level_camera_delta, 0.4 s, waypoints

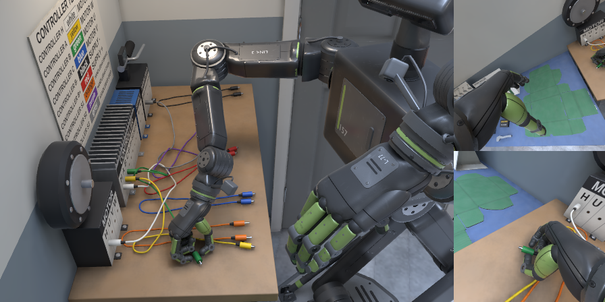R -87 776 578, 20 91 -37, -88 0 -48, 7, tips 18 30 106, 18 62 108, 7 43 74, -10 40 66, -21 39 59. L 127 403 331, 0 100 0, 96 0 26, 96, tips 15 12 123, 21 -106 124, 4 -106 125, -13 -107 122, -28 -104 102. Base. Camera 1634, -1 63 78, 100 2 0

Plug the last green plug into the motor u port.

R500502499501499500493t500504500i501493500m500500500r500500500l500500500 L500500500500500500500t500500500 B500500500
